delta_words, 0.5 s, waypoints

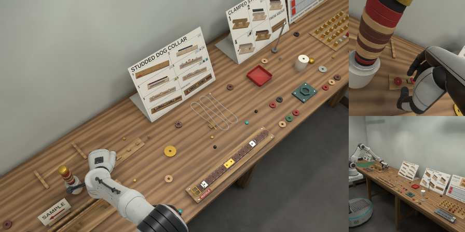R -313 1322 553, -1 100 8, -22 -8 97, 21, tips 24 37 154, 24 96 156, 9 62 105, -14 57 94, -30 56 85. Base. Camera 1361, 0 85 53, 100 0 0

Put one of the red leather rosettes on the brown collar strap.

R left 15 down 28 away 3 tipnear 1 open 1t499499500i500500500m499500500r500500500l501500500 B500500500
